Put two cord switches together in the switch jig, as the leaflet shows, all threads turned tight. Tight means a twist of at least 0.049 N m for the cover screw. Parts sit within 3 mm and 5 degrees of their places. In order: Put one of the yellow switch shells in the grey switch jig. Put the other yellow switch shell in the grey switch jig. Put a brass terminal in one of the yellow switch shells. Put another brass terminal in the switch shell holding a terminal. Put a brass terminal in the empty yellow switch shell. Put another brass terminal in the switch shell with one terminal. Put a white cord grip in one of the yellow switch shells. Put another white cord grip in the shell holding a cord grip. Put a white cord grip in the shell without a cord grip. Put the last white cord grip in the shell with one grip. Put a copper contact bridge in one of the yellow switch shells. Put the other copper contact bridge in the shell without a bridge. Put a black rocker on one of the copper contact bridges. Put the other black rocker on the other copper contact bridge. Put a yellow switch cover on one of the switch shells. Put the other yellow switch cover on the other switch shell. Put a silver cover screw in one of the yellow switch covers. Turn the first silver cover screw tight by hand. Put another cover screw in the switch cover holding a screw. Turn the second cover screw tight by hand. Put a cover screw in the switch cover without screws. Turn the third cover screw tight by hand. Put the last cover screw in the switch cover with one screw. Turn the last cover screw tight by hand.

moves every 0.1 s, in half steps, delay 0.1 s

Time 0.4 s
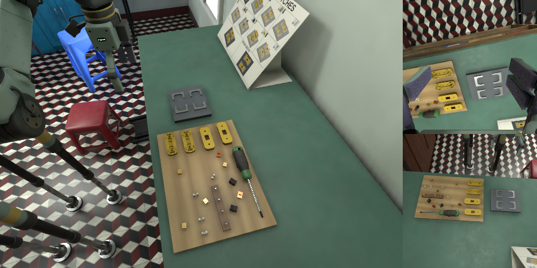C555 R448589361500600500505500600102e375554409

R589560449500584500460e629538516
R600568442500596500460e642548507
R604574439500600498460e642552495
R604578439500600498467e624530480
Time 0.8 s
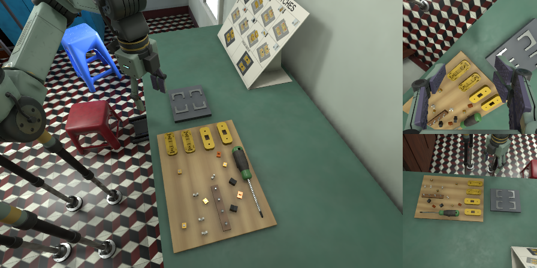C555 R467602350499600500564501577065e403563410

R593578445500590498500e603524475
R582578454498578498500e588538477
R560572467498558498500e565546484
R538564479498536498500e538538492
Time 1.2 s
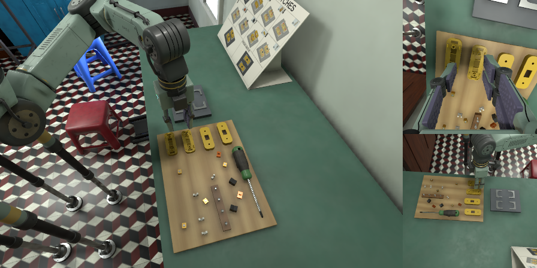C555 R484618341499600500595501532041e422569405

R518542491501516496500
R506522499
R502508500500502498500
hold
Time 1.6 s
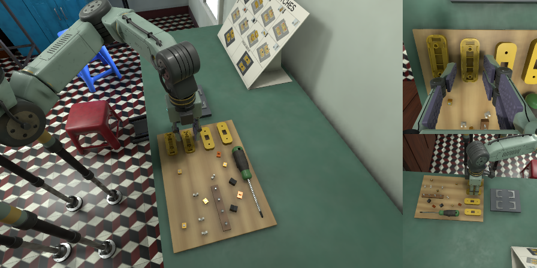C555 R486624340500600500597500524041e425573405

hold
R498502500
R498510500
R500520500
R500524500
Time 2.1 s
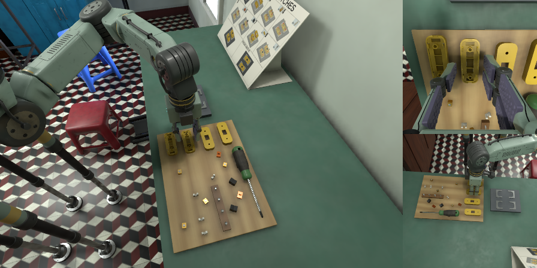C555 R486626339500600500597500524041e424574405

R500522500
R500516500
R500508500
R500504500
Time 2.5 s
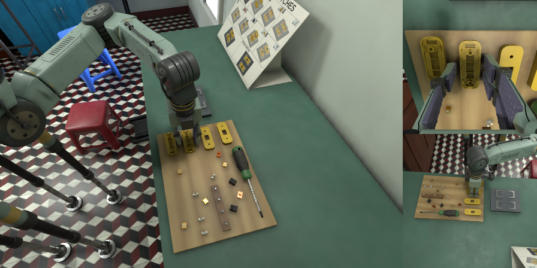C555 R486630339500600500597500524041e425576405

hold
R500500500500500500485
hold
hold
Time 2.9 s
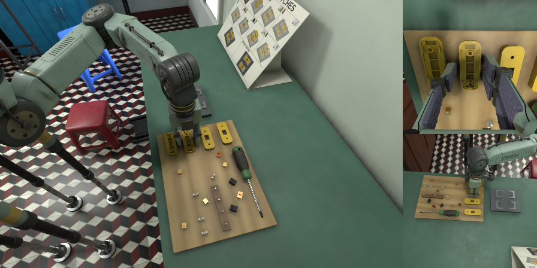C555 R486630339500600500597500524040e425576405

hold
hold
hold
R500500500500500500493
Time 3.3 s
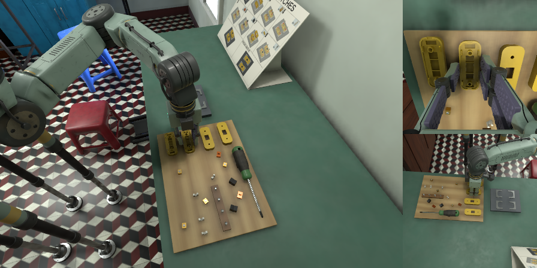C555 R486630339500600500597500524031e425576405

R500500500500500500504
hold
hold
hold
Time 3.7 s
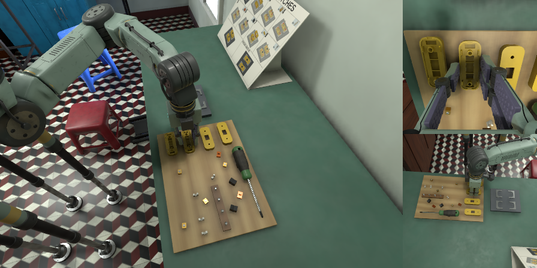C555 R486630339500600500597500524031e425576405

hold
R500488500
R500476502
R502460510
R504454527e483476504
R509458560e468482511
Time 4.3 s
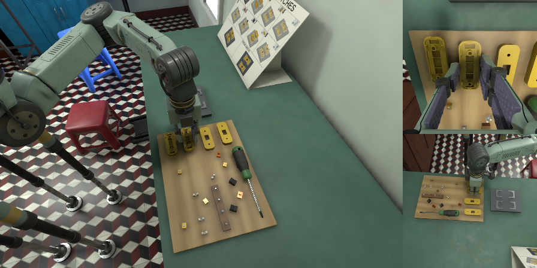C555 R486624341500600500597500524031e423573406

R513466589e455494519
R513478599e457506520
R514490593e463508517
R513500585e468506513
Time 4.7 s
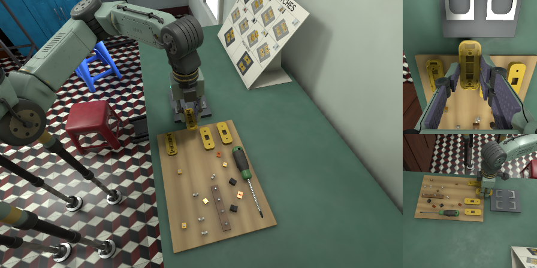C555 R488618358500600499597500524031e415573409

R513504585e470506512
R514508595e474510510
R514514597e476516511
R510524578e478514509
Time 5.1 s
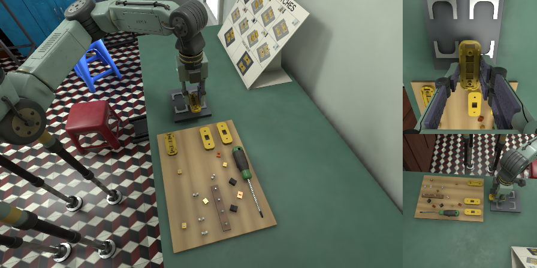C555 R491619376500600500597500524031e409575412

R507528550e491514505
R505522521
R501512506
R500504500
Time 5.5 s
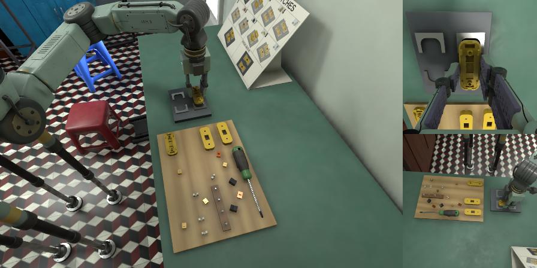C555 R493624385500600500597500524031e408578412

hold
hold
R500508500
R500512500500498502500
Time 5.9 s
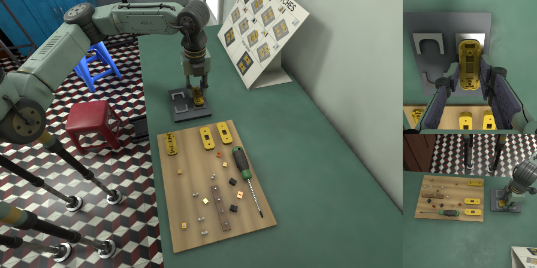C555 R493624385500600500597500524031e408578412

R500514498
R500510498
hold
hold
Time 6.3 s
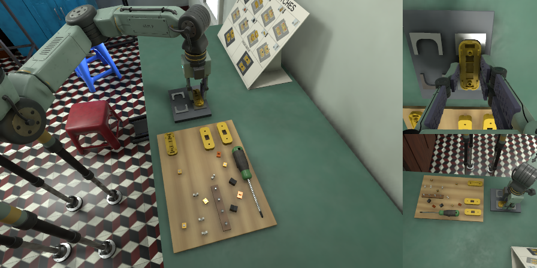C555 R493627385499600500597501525031e408579412

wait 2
R500500500500500498500
R500504500
R500508500
R500510500
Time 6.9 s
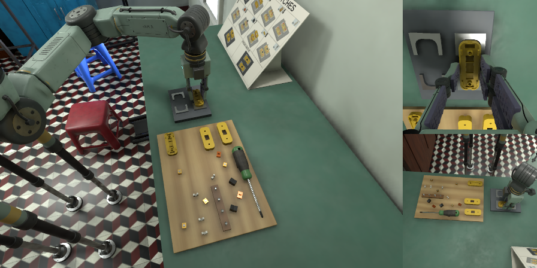C555 R493627385500600500597500525031e408580413

R500508500
hold
hold
R500502500500500500510
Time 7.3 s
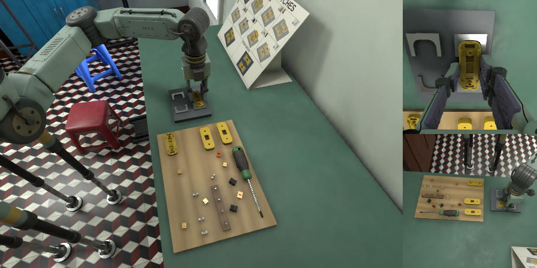C555 R493628385500600500597500525031e408580413

R500502500500500500509
hold
hold
hold
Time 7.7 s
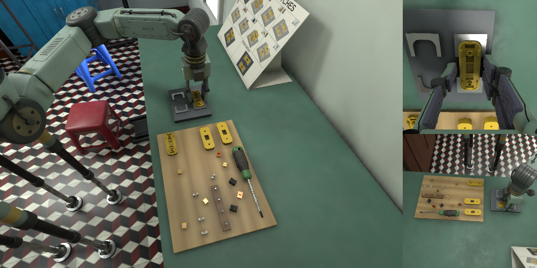C555 R493628385500600500597500525040e408580413

hold
R500488500
R500476498
R494466483
R485466463e498478498
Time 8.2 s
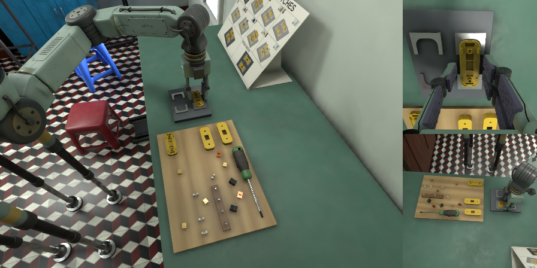C555 R492624384500600500597500525040e408579412

R470470431e496474497
R460478407e501478496
R456488400e505486497
R461494409e511490496
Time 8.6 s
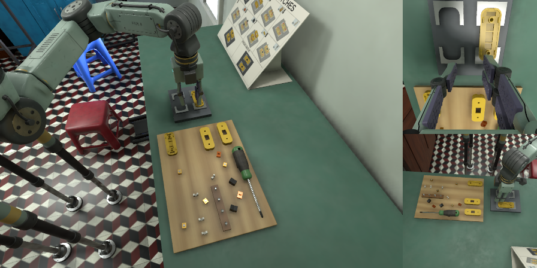C555 R485620367500600501597499525040e408574412

R464500418e515492494
R464504416e519494493
R460506405e528494490
R459510399e534490487
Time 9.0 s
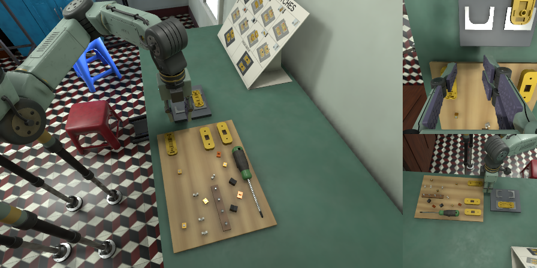C555 R478620350500600501597499525040e412572410

R466520418e532492487
R478526448
R489522476
R497512491
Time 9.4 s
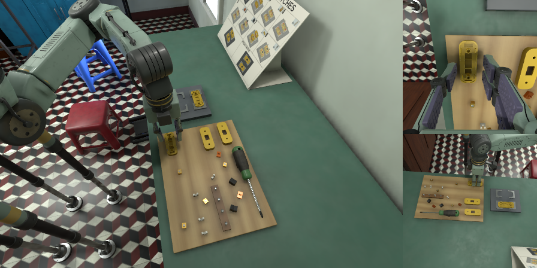C555 R472624337500600501597500525040e417572408

hold
R500502500
hold
hold
R502508500500502500500
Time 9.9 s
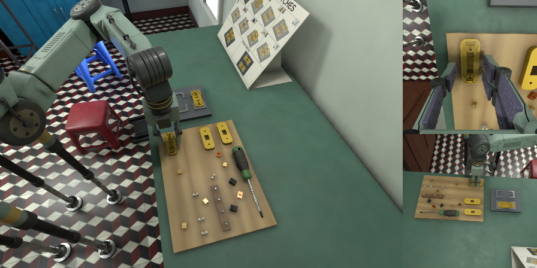C555 R472625337500600500597500525040e417572408

R502516500
R500522500
R498520500
R500516500
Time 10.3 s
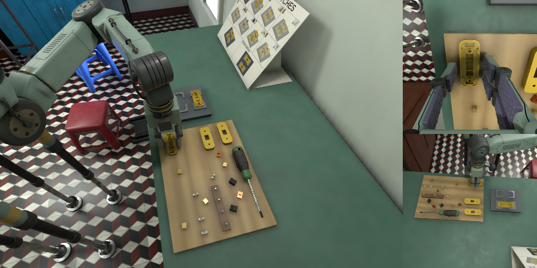C555 R472628337500600500597500524040e417574409

R500510500
R500504500
hold
R500500502500500500487
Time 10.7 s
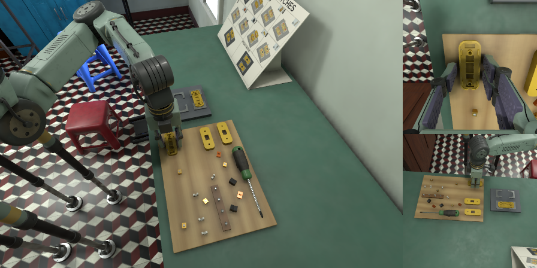C555 R472630337500600500597500524040e417575409

hold
R500500500
hold
R500500500500500500493
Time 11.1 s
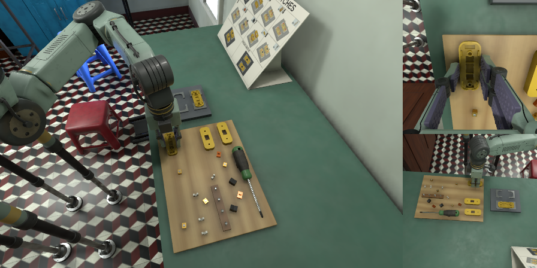C555 R472630337500600500597500524031e417575409

R500500500
hold
hold
R500488500
R500476502
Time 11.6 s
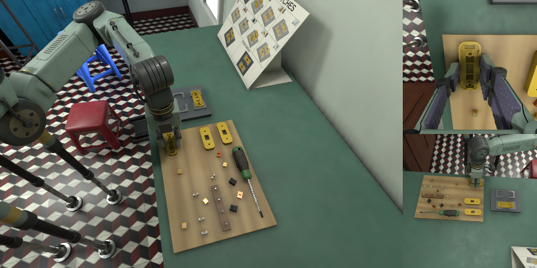C555 R472629337500600500597500524031e417575409

R500462510
R503456523e481478503
R508456556e460484512
R509464588e442500520
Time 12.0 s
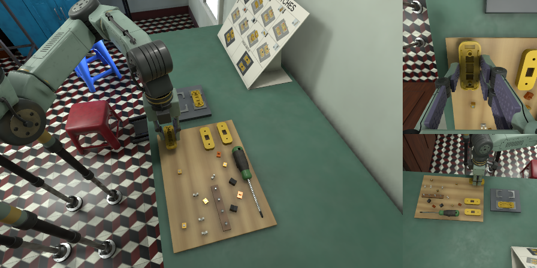C555 R473621343500600500597500524031e413571410

R510478597e442510520
R509490590e449512517
R508500582e454500511
R508504582e450480507
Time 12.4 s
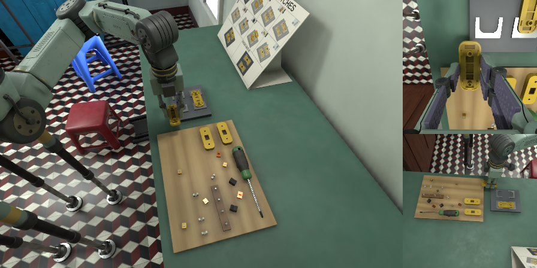C555 R475618361500600500597500524031e402573413

R510510593e453482505
R510518597e458504508
R509528574e472520508
R505532545
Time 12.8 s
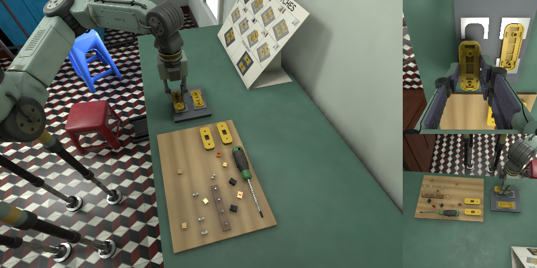C555 R476621379500600499597500524031e394573414

R502524516
R499512504
R500504500
hold
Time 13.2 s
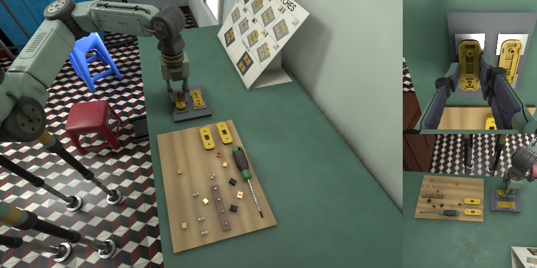C555 R477625382500600500597500524031e393575415

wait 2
R500502500
R500506500
R500508500
R500506500
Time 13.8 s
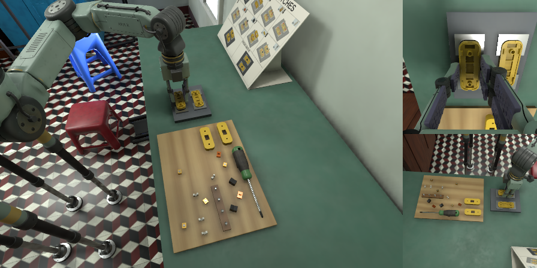C555 R477626382500600500597500524031e393576415

hold
R500502500
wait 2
R500500500498500500500
R500502500498500502500
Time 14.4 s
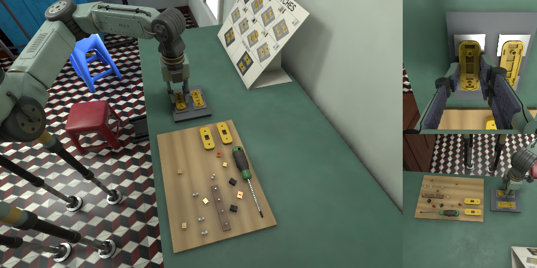C555 R477626382500600500597500524031e393576415

R500504500
R500508500
R500508500
R500508500
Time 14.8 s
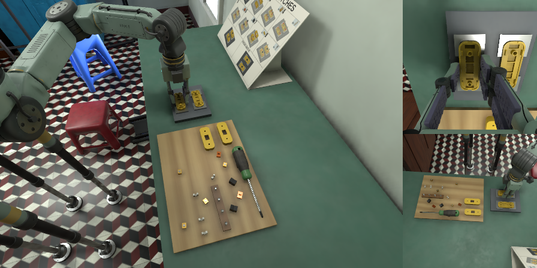C555 R477627382499600499597501524031e394577415

hold
hold
R500502500498500500510
R500502500498500500509
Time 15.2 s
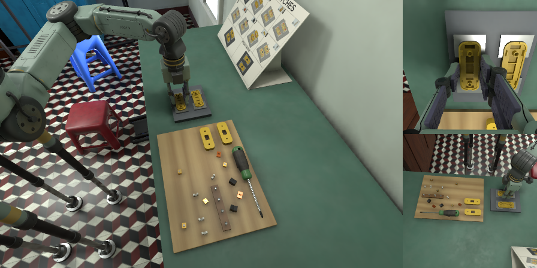C555 R477628382499600499597501524031e394577415

hold
hold
hold
hold
